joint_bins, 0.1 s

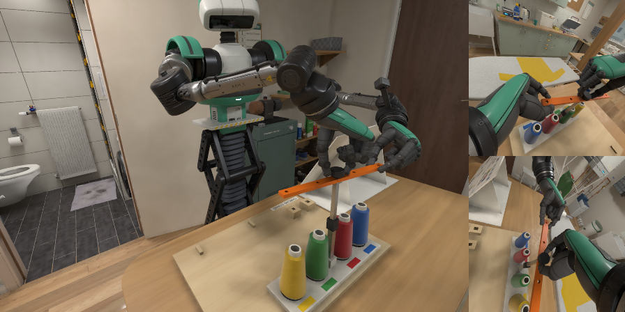R joints 72 29 -58 57 89 -72 -44, 615 -148 269, -1 0 -100, 45 89 0, 14, tips 15 26 124, 15 66 126, 6 43 74, -10 41 66, -22 40 59. L joints 61 18 -58 54 100 -40 15, 639 -31 253, -16 -80 -58, -98 20 0, 4, tips 16 -34 124, 16 -61 126, 7 -45 63, -10 -43 56, -22 -42 51. Torso joints 428. Base. Camera 842 -545 464, -78 51 -36, 56 83 -5

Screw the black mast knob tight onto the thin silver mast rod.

126 131 127 135 124 132 139 0 128 130 127 128 126 127 128 128 128 128 128 128 128 128 128 128 128 128 128 128 128 128 0 128 128 128 128 128 128 128 128 128 128 128 128 128 128 128 128 128 128 128
